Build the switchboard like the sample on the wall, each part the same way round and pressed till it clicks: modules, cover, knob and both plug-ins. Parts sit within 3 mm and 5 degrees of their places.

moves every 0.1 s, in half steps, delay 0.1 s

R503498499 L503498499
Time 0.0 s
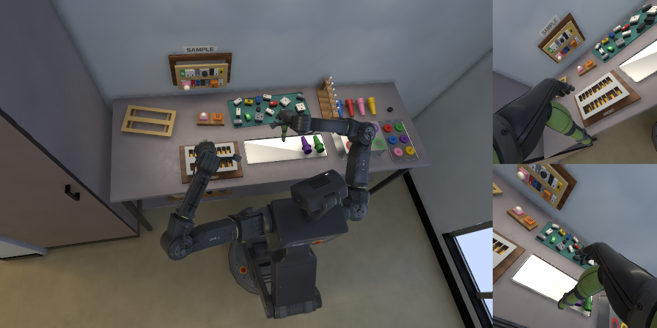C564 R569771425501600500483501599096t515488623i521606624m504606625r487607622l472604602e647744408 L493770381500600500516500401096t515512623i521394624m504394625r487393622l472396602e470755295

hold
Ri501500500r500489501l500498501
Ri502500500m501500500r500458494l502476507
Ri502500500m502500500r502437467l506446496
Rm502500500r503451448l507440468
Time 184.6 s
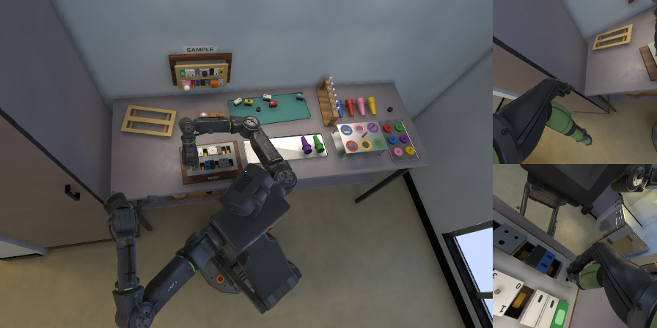C564 R473827400499600500519501402000t515540624i523549625m506550625r490540566l479539559e536792438 L421770327500600500563500422096t515512623i521394624m504394625r487393622l472396602e444756241

R501526503t501508498i499497499m500498499r500500497
R503532504r500500497l500500498
R503536504499500497500l500501498
R501542503
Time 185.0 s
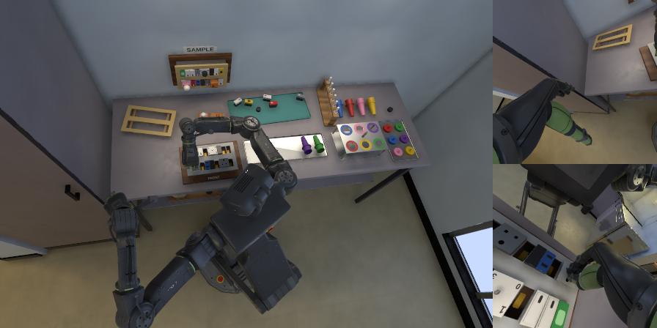C564 R473827400498600501518501402000t515539625i523548625m506548624r490540562l479539556e536793438 L421770327500600500563500422096t515512623i521394624m504394625r487393622l472396602e444756241

R501546503r499501499l500501499
R500500504498500499500
R498502504500500500500
Ri500498499r500501499
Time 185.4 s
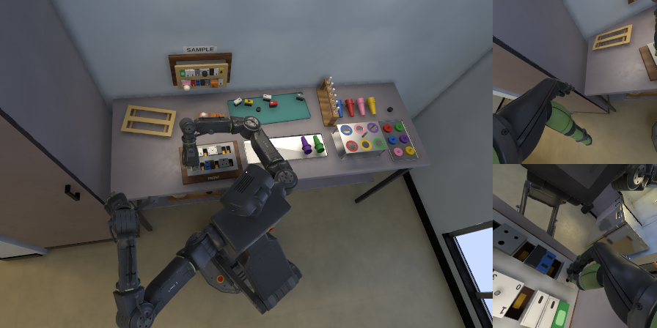C564 R474827400498600501518501402000t514539625i523548625m507548625r490540560l479540554e536793438 L421770327500600500563500422096t515512623i521394624m504394625r487393622l472396602e444756241

Rt501509497i499498499l500500499
R504502502t501510496m499497498r500501498
Rt501511496i499496499m499496498l500501498
R502494501t501510497i499497499m499497499
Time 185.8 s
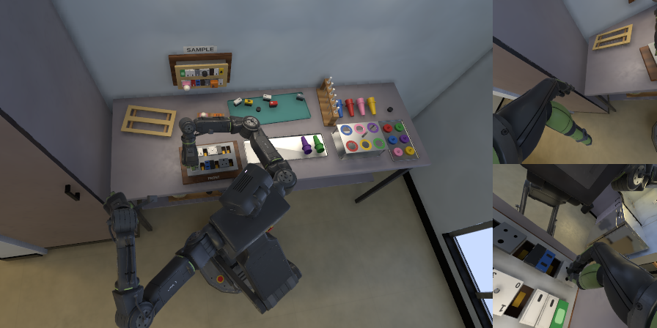C564 R473827400498600501518501402000t515541624i523549625m506549625r490541559l478541554e536793438 L421770327501600500563500422096t515512623i521394624m504394625r487393622l472396602e444756241

R502470501t501498500i501508501m500508501r500500502l501500501
R511450513500508500500t500480501i502523502m501521501r500500504l501498505
R534452543498526499500t501472500i501531501m501531501r500499503l500499503e554476526
R558468575498546499500t500476500m500524500r500500502
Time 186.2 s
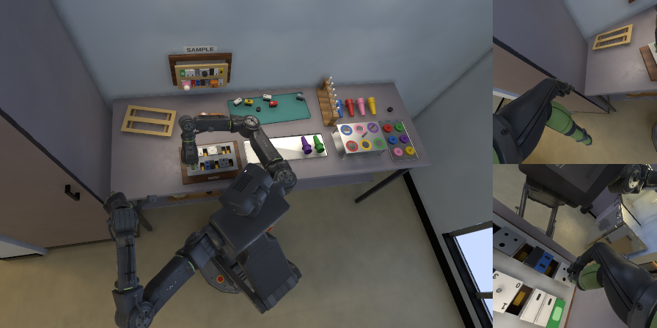C564 R473822401498600501516501401006t515536624i524556627m506558625r490541560l479540555e537790438 L420770328501600500563499422096t515512623i521394624m504394625r487393622l472396602e444756241

R569484592500556500500t500487499i499514498r500500502l500500502
R574498597500560500500r500500502l500500502
R574502597498560499500t500498500r500500502e625504520
R574502597498560499500r500500502l500500501e622498509
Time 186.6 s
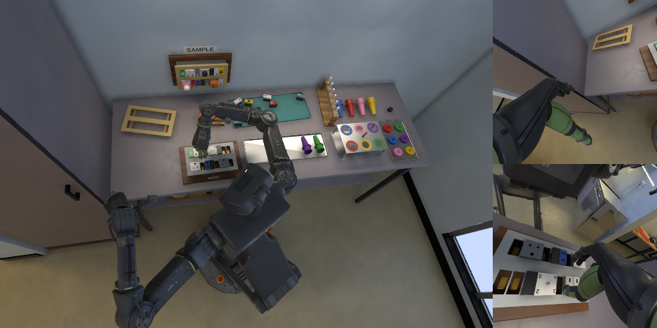C564 R487818419499600501477501403053t515513624i524581626m506581625r490541563l478540557e560790446 L421770328500600500563500422096t515512623i521394624m504394625r487393622l472396602e444756241

R573500599500560500500
R573502599500560500500
R574502597500560500500r500499501l501500501
R574504597501560498500
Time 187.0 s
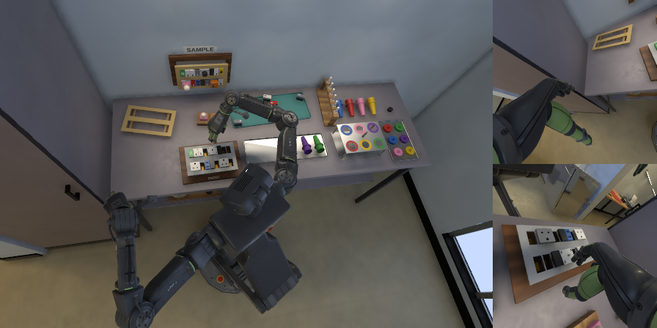C564 R502819441500600500437500423055t515512624i524582626m506582625r490541565l478540558e584790446 L421770328501600500563500422096t515512623i521394624m504394625r487393622l472396602e444756241

R572502596498560499500l501499501e578490480
R572504596500560500500
R570510595500558500500
R560520581500550500500
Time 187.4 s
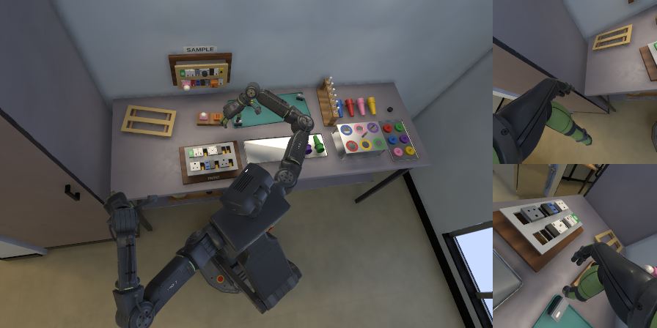C564 R518820462500600500409500459055t515512624i524582626m506582625r490540566l479539560e602789442 L421770328501600500563500422096t515512623i521394624m504394625r487393622l472396602e444756241

R539534552500532500500
R519540524501516498500
R505526507
R500508500
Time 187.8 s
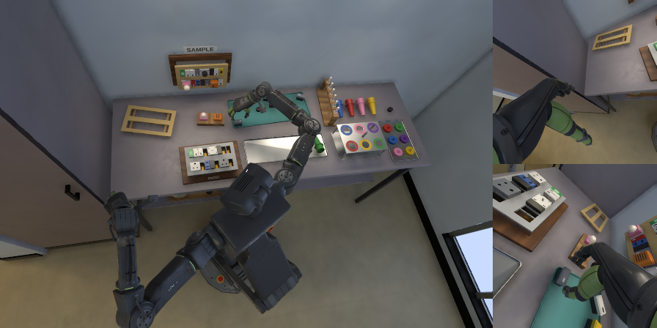C564 R527827474500600499401500484055t515512624i524582626m506582625r490540566l479539560e609791439 L421770328500600500563500422096t515512623i521394624m504394625r487393622l472396602e444756241

hold
hold
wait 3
R498498499
hold
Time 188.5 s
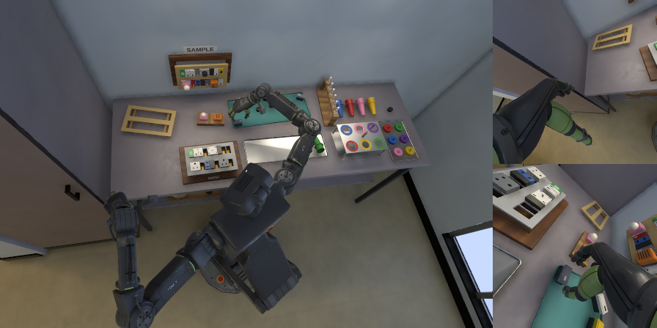C564 R527828474501600500401501484055t515512624i524582626m506582625r490540566l479539560e609791439 L421770328500600500563500422096t515512623i521394624m504394625r487393622l472396602e444756241

R498498499
hold
hold
R497510501502500501500
R497522501
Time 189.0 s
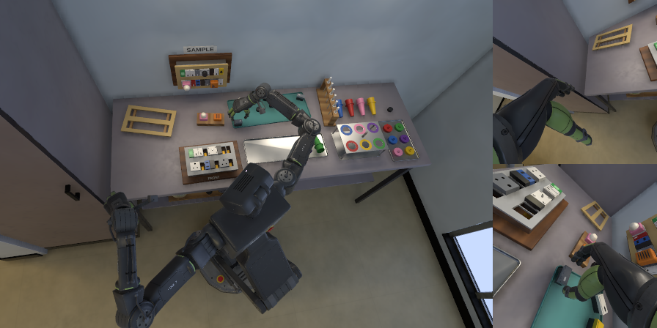C564 R527828474501600500401501484055t515512624i524582626m506582625r490540566l479539560e609791439 L421770328500600500563500422096t515512623i521394624m504394625r487393622l472396602e444756241

R497528501
R500528500
R500522500
R500514500
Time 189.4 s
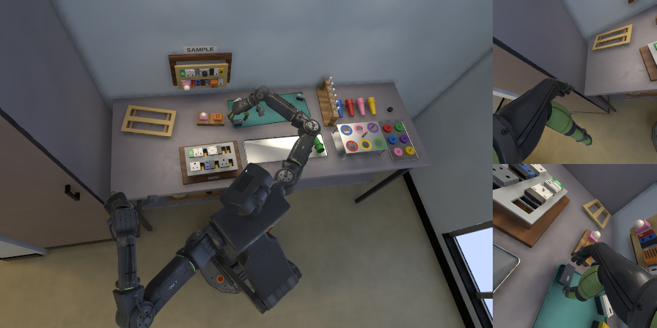C564 R526833474500600500401500484055t515512624i524582626m506582625r490540566l479539560e609793439 L421770328500600500563500422096t515512623i521394624m504394625r487393622l472396602e444756241

hold
hold
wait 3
Rt500512500i500488500m500488500
hold
